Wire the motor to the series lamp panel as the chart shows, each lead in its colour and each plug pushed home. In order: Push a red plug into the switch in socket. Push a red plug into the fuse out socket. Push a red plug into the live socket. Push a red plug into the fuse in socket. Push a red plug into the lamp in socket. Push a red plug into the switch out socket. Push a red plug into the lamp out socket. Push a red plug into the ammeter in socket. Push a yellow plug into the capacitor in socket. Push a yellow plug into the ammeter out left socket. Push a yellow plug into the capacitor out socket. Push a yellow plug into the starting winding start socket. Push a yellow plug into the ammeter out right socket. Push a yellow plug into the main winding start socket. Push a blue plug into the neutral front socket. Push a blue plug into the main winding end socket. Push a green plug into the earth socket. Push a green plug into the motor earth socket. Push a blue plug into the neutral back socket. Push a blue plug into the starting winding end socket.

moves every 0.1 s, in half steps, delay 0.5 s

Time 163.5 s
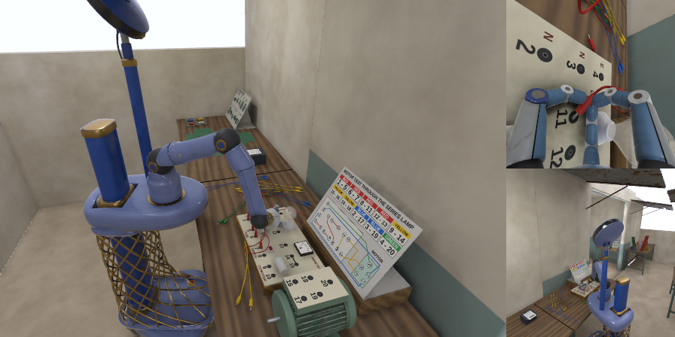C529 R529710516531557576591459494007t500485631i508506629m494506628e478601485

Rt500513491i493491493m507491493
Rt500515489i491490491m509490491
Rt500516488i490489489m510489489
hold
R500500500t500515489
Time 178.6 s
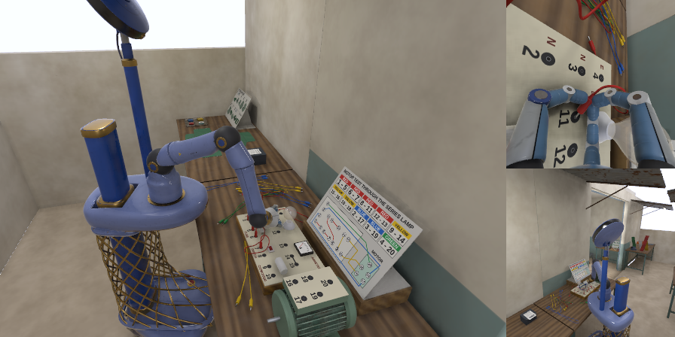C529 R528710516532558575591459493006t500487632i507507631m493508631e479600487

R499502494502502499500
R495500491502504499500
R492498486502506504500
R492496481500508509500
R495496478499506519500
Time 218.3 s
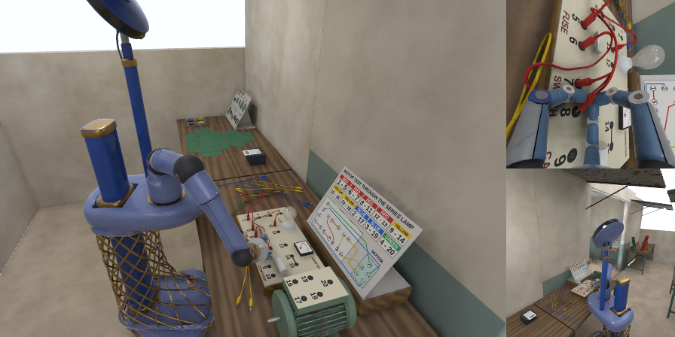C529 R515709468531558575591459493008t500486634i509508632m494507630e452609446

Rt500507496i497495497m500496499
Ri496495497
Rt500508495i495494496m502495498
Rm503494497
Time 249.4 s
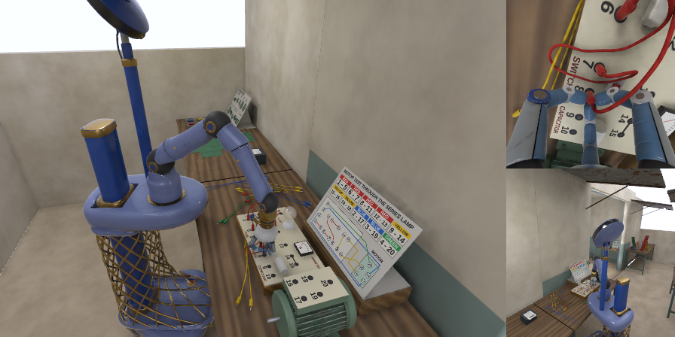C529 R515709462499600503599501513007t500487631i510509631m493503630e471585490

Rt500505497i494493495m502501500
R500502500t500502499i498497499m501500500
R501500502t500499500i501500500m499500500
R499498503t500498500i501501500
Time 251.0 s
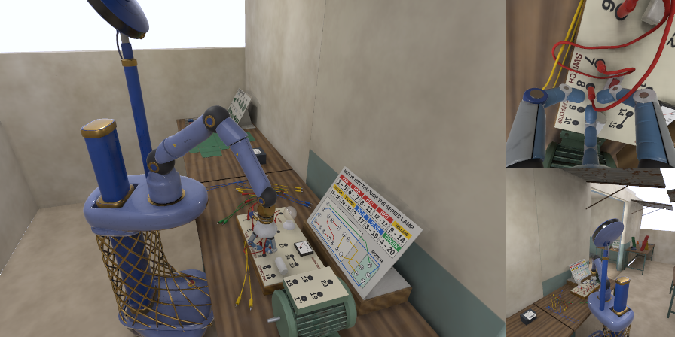C529 R514706462500600500599500513019t500482632i515509632m485509632e469583492

Rt500504500i496497500m504497500
Rt500504500i496498500m504497500
Rt500504500i495498500m504498500
R501500497t500505500i495498500m504498500
R500502496t500499500i500500499m504498500
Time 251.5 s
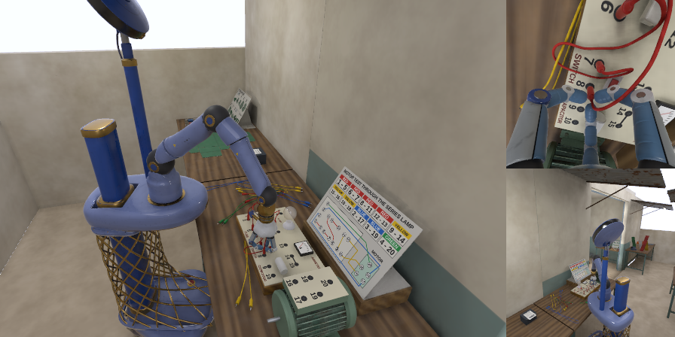C529 R514705462500600500599500513011t500487632i512507633m488507632e469582492

R500508496t500503498i496497497m503498498
R501514497t500508494i489493491m510494491
R500518500t500513491i483490486m515491486
R499518503t500514490i481489484m517490484
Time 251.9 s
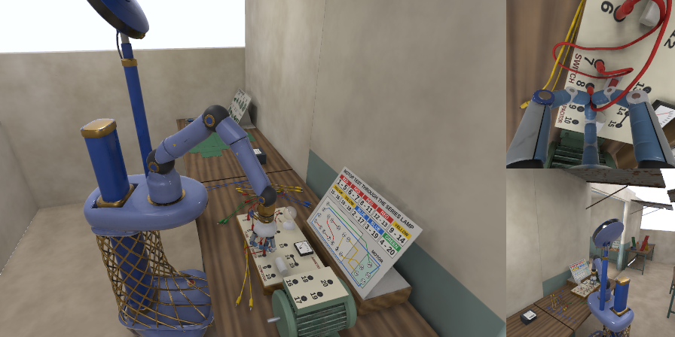C529 R514705462500600500599500513002t500491633i508505634m492504633e469583492

R498520501
R500520500
R500520500t500514490
hold
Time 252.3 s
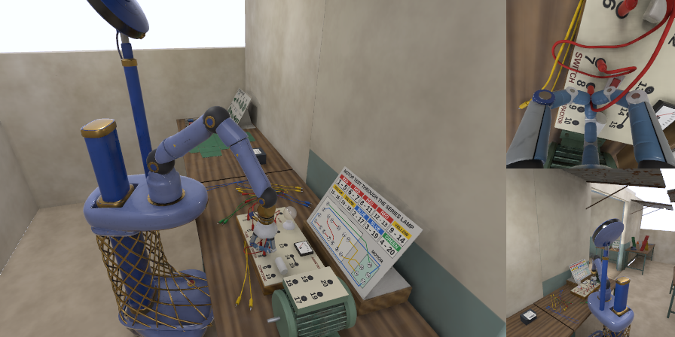C529 R515707461500600500599500513002t500491632i509505633m493504633e470584491

hold
R500508500t500512491i483490486m515491486
R500500500t500502496i494496493m504497493
R500498500t500491500i506503499m492504499
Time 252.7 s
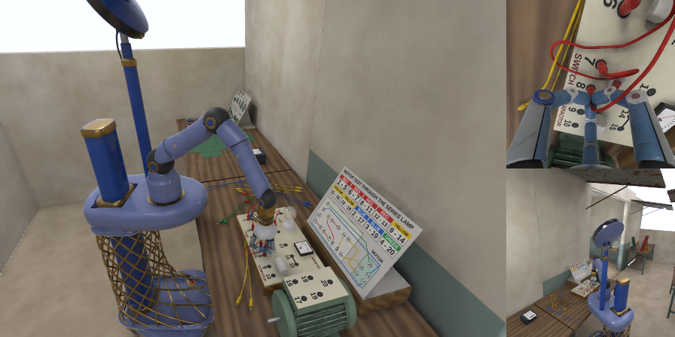C529 R514708462500600500599500513002t500491632i509506633m493504632e470584491

Rt500487501i511506500m488507500
R500494500t500487502i512507502m487508503
R500494500t500494501i507504502m493505502
R500490500t500499500e498496510
R500482500
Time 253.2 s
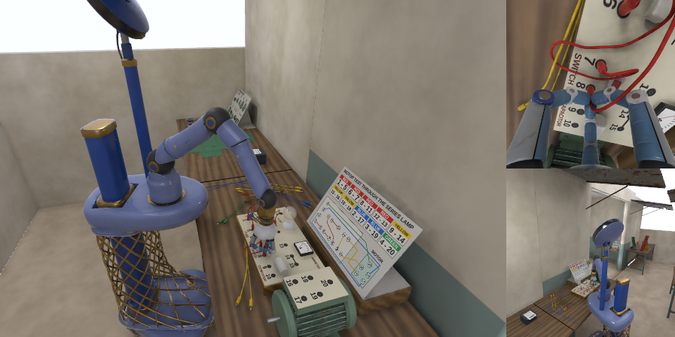C529 R514708462500600500599500513004t500489631i509505631m493504630e470584491

R500468500
R500454500
R498444508500502500500
R497434520500506500500i500500499
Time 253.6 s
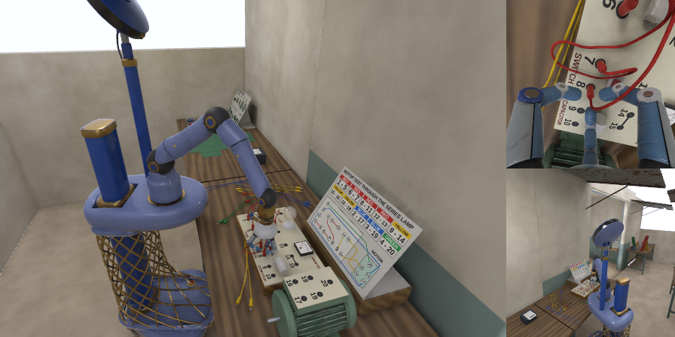C529 R514706461500600500599500513029t500477633i519511633m481511633e470583492

R490434541501512502500
R486442564501520502500
R483456586500528500500
R479466604500532500500
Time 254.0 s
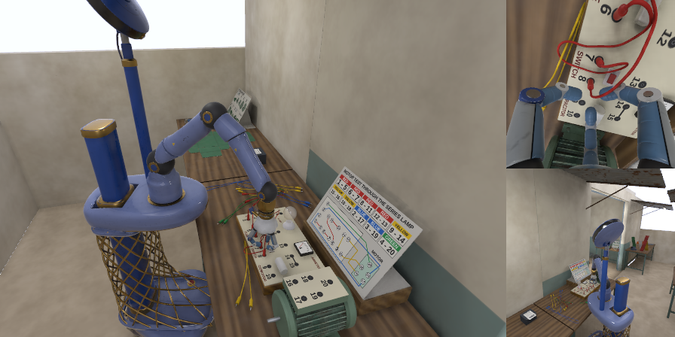C529 R514697462500600500599500512029t500478633i519511633m481511633e466578495

R477480614501534502500
R476490617501536502500
R478498616501538502500
R476502617501538502500
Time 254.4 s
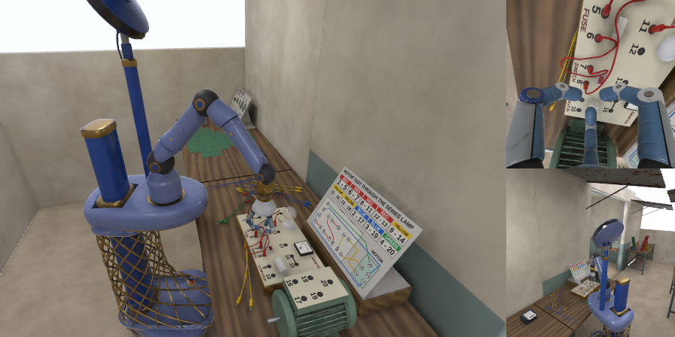C529 R512685475501600500600499498029t500478633i519511632m481511633e457569504

R477508619501536502500
R477512619500536500500
R476518617500536500500
R476524617500536500500
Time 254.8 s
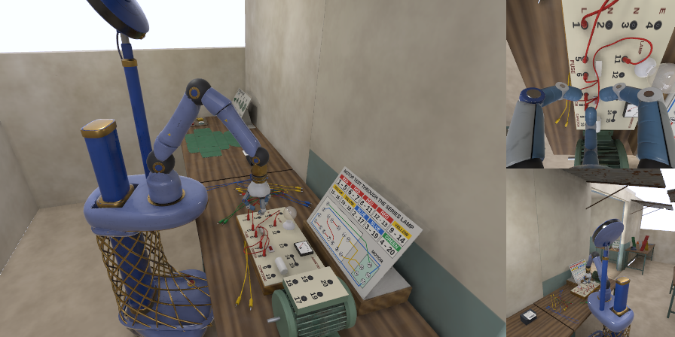C529 R507682497500600500597499475029t500478633i519511632m481511633e451565514

R476534612503536501500e496516565
R477540610502536499500e500522568
R478546607502534499500e502528567
R479552604502532499500
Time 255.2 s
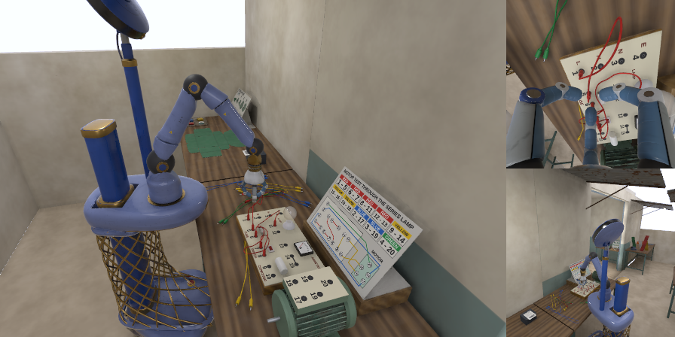C529 R502685525500600499585500447029t500478633i519511632m481511633e446563528

R479554604502532499500
R479554604502532499500
R479554604502532499500
R480554599502532499500
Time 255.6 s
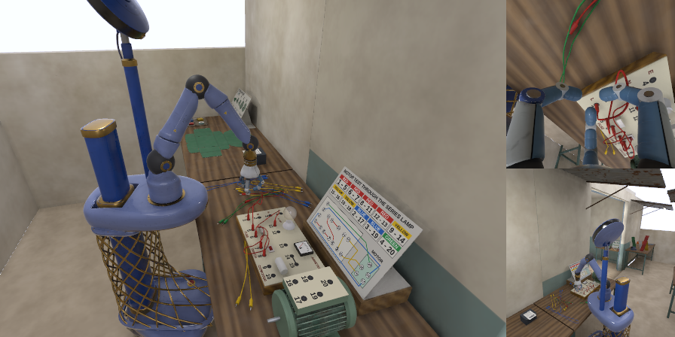C529 R496693549500600500568500427029t500478633i519511632m481511633e445568543

R483550584502526499500
R486542564502520499500
R492530540502512499500
R497518520502506499500
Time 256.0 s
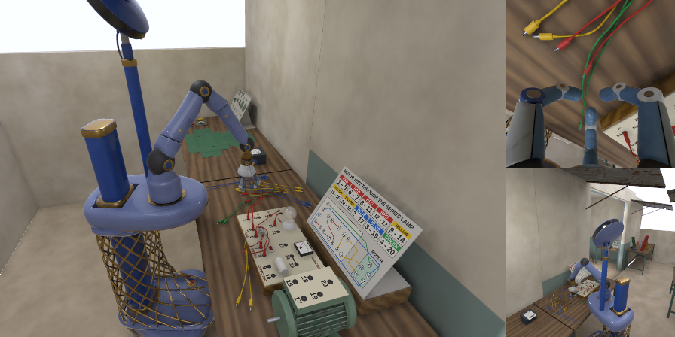C529 R492704569500600500551500414029t500478633i519511632m481511633e445575555

R499508507
hold
hold
R502500499
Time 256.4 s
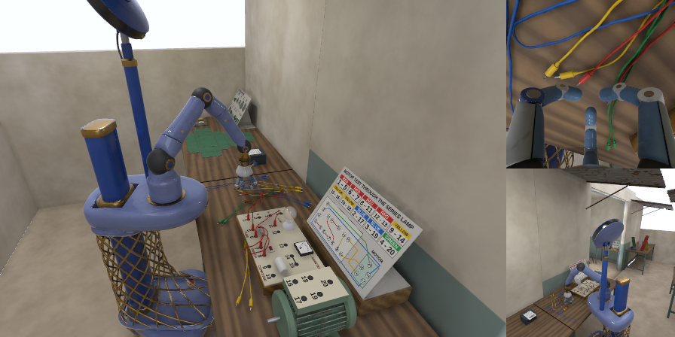C529 R488714586500600500535500406029t500478633i519511632m481511633e443586570

hold
hold
hold
R494510497500502500500
R487522493500504500500
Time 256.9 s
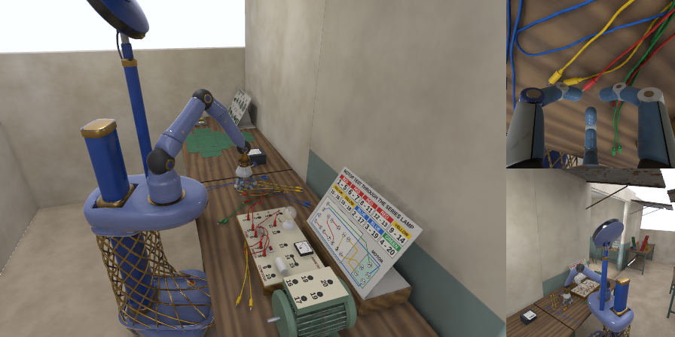C529 R488715587500600500534500406029t500478633i519511632m481511633e443587570

R483536489500504500500
R482544487498504501500
R487540493500504500500
R495530498
R505516502
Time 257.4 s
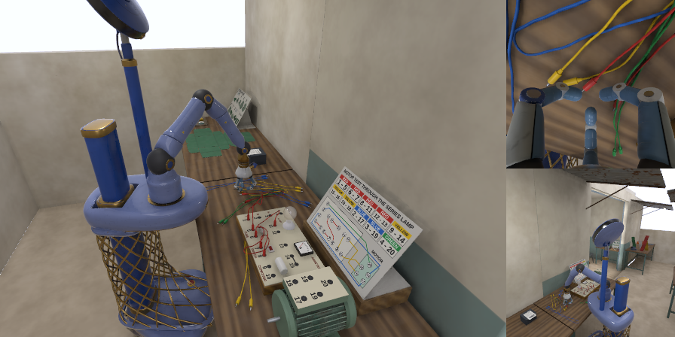C529 R487717587500600500533500406029t500478633i519511632m481511633e444588570

R514512506
R524512510
R527512508
R526512506
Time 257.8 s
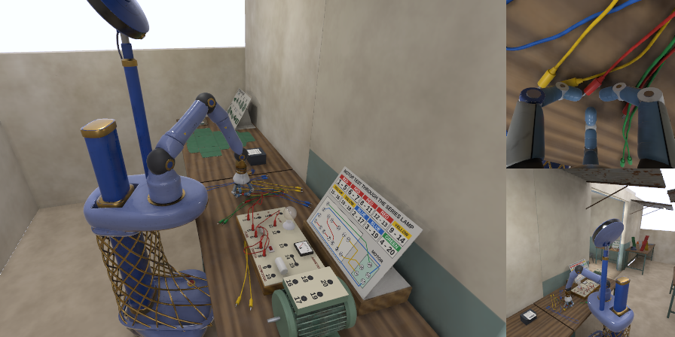C529 R484725585500600500530500405028t500479632i519511632m481511633e447592572

R525512505t500497504
R516514500t500496505
R504516498
R495518496t500495505
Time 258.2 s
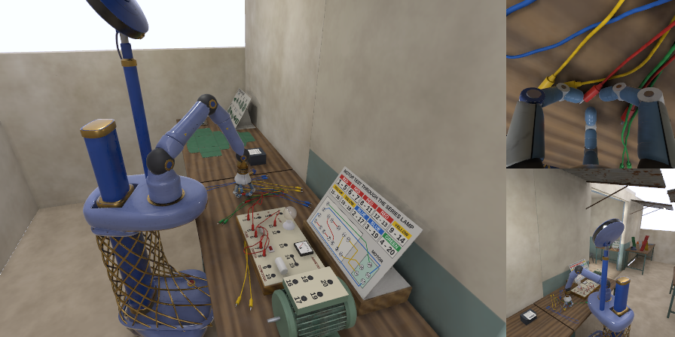C529 R488726587500600502531502405027t500480630i519511632m481511633e449594572

R494518497t500495506
Rt500494506
hold
Rt500493506
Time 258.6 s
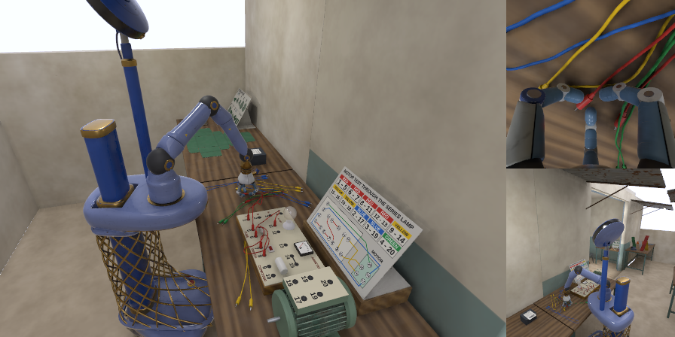C529 R491726587500600502530502405027t500480630i519511632m481511633e450595571

R496518497493500499500t500493507
Rt500492507
hold
hold
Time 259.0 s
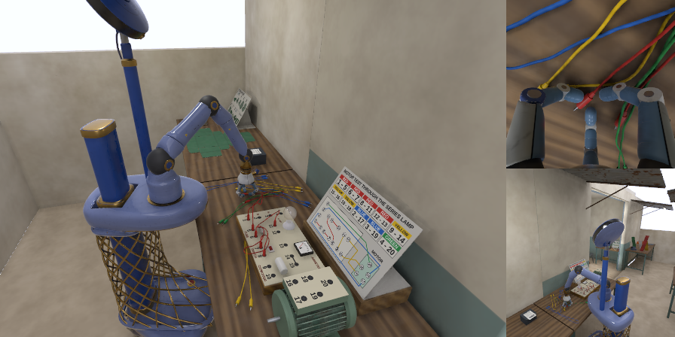C529 R491726587500600503530503405027t500480631i519511632m481511633e450594571

Rt500499504i498499500m502498500
R496516500t500507502i493496500m507495500
Rt500502501i497498500m503498500
Rt500504498i493496496m507496495
